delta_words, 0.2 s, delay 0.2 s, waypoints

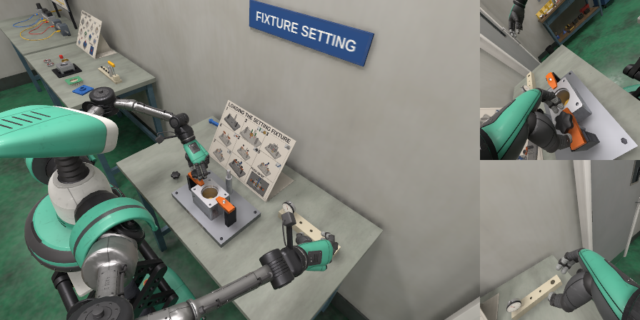R 201 675 413, 10 64 76, 99 -1 -12, 44, tips 15 17 124, 24 76 125, 7 77 125, -10 40 66, -22 39 59. L -175 811 789, -1 100 1, -65 -1 76, 50, tips 15 -14 125, 24 -79 125, 6 -79 125, -10 -40 66, -22 -39 60. Base. Camera 963, 0 68 73, 100 0 0

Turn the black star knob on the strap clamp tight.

R right 1 open 1t500501500i500500500m500500500r500500500l500500500 L up 1 near 1 tipnear 1 ccw 32 tipright 1 close 8t500495500i500505500m500504500r500500500l500501500 B500500500
